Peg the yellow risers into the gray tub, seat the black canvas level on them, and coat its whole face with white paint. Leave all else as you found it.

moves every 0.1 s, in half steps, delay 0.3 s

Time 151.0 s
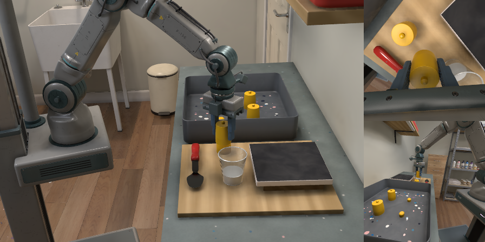C527 R520656531500600500575500434045e449556564

R504498611
R504500611
R504500609
R504500609
R504500609
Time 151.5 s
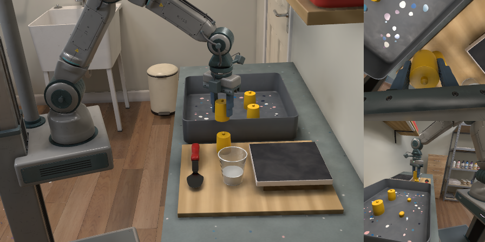C527 R522654560500600500575500434045e446554575

R504500611
R504500611
R504500611e507512549
R506500609
R506500609
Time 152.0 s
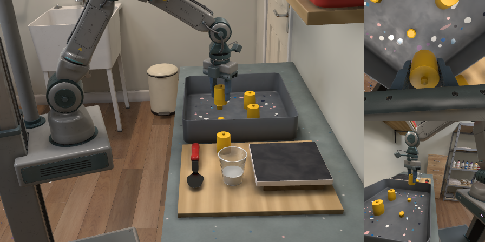C527 R523654590500600500575500434045e446555586

R504500605
R502500589
R502500565
R502500533
hold
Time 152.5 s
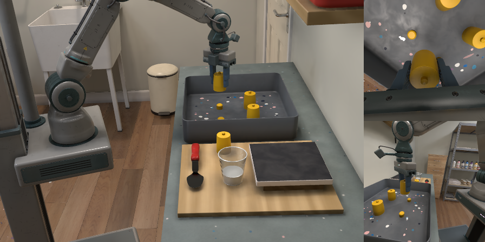C527 R525654619500600500575500434045e448559598

R500498500
hold
hold
R500500500
R500512500
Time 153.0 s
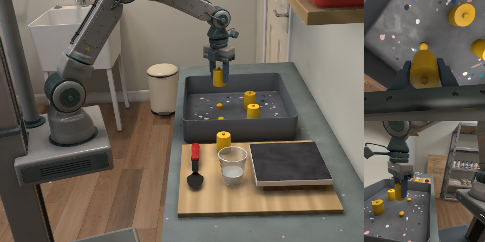C527 R525654625500600500575500434045e449560599

R500534500
R498560501
R498580501
R500580500
R499564498
R499544498
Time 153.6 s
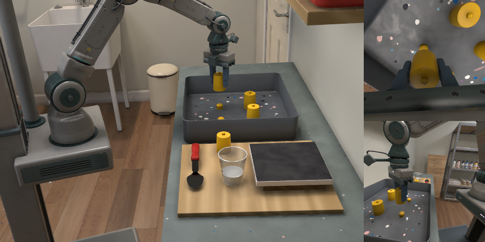C527 R525664625500600500575500434045e453564601

R500530500
R500526500
R499526498
R499518498
hold
